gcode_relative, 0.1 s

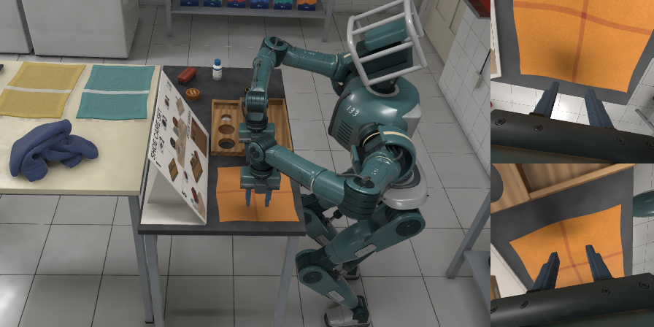R 401 83 78, -7 6 -100, -100 4 7, 44. L 404 273 73, 0 0 -100, -100 0 0, 44. Base. Camera 518 1301 1162, -5 -74 -67, -100 2 6

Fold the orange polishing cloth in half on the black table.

T1 G91 G1 X0.9 Y0.6 Z-0.8 A-0.8 B-1.0 C0.1 S44.0
